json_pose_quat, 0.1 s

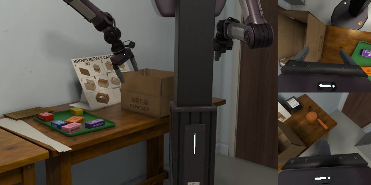R 396 -233 284, 62 -1 -79, 6 -100 6, 0. L 310 222 218, 13 -38 -92, -70 62 -35, 105. Base. Camera -1512 312 520, 97 -7 -21, -8 -100 0
{"right": {"position": [0.396, -0.233, 0.284], "rotation": [0.018, 0.944, 0.038, 0.327], "gripper": 0.000}, "left": {"position": [0.310, 0.222, 0.218], "rotation": [0.015, 0.387, -0.899, 0.203], "gripper": 0.105}, "base": [0.000, 0.000, 0.000]}

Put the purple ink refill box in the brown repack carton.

{"right": {"position": [0.397, -0.233, 0.284], "rotation": [0.019, 0.944, 0.038, 0.327]}, "left": {"position": [0.275, 0.267, 0.187], "rotation": [0.008, 0.394, -0.904, 0.167]}}
